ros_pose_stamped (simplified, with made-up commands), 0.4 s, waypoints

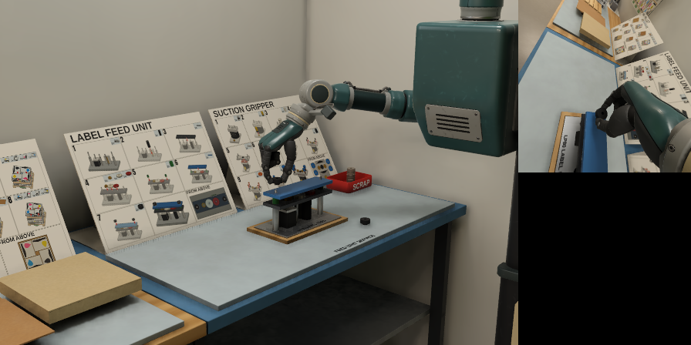R 538 -2 158, 2 1 -100, 40 92 1, 10, tips 15 30 124, 15 63 125, 6 45 63, -10 43 56, -22 42 51. Base. Camera -529 1175 597, 67 -70 -26, -72 -69 0
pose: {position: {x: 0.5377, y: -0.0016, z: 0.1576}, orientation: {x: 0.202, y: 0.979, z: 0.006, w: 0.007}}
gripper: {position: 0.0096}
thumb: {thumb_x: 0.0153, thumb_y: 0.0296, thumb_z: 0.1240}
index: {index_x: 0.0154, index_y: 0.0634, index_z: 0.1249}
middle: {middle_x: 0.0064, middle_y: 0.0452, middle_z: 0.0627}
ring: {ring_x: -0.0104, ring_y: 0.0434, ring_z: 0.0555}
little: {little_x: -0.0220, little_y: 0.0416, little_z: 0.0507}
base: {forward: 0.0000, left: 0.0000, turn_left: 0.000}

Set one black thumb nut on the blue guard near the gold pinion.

pose: {position: {x: 0.5455, y: -0.0048, z: 0.1526}, orientation: {x: 0.176, y: 0.984, z: 0.005, w: 0.006}}
gripper: {position: 0.0000}
thumb: {thumb_x: 0.0160, thumb_y: 0.0436, thumb_z: 0.1202}
index: {index_x: 0.0174, index_y: 0.0506, index_z: 0.1208}
middle: {middle_x: 0.0064, middle_y: 0.0444, middle_z: 0.0634}
ring: {ring_x: -0.0102, ring_y: 0.0429, ring_z: 0.0556}
little: {little_x: -0.0214, little_y: 0.0412, little_z: 0.0512}
base: {forward: -0.0005, left: -0.0007, turn_left: 0.000}
